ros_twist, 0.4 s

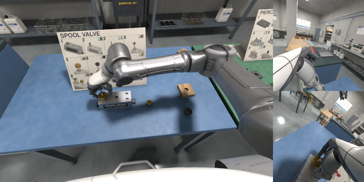R 473 123 85, 1 -2 -100, 0 100 -2, 30, tips 13 16 134, 16 76 135, 7 49 67, -11 47 61. L 412 514 330, 75 6 -66, -7 -98 -18, 104, tips 9 10 133, 25 -112 135, 6 -113 135, -11 -113 131. Base. Head -6 54. Camera 126 -5 579, 58 -6 -81, -10 -100 0

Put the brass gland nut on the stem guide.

right_twist: {linear: {x: -0.005, y: -0.004, z: 0.002}, angular: {x: 0.00, y: 0.00, z: 1.98}}
right_gripper: {position: 0.027}
right_thumb: {thumb_x: 0.000, thumb_y: 0.003, thumb_z: 0.000}
right_index: {index_x: 0.001, index_y: -0.002, index_z: -0.001}
right_middle: {middle_x: 0.000, middle_y: 0.000, middle_z: 0.000}
right_ring: {ring_x: 0.000, ring_y: 0.000, ring_z: 0.000}
left_twist: {linear: {x: 0.000, y: 0.000, z: 0.000}, angular: {x: 0.00, y: 0.00, z: 0.00}}
left_gripper: {position: 0.104}
left_thumb: {thumb_x: 0.000, thumb_y: 0.000, thumb_z: 0.000}
left_index: {index_x: 0.000, index_y: 0.000, index_z: 0.000}
left_middle: {middle_x: 0.000, middle_y: 0.000, middle_z: 0.000}
left_ring: {ring_x: 0.000, ring_y: 0.000, ring_z: 0.000}
cmd_vel: {linear: {x: 0.000, y: 0.000}, angular: {z: 0.000}}
head: {pan: 0.00, tilt: 0.00}
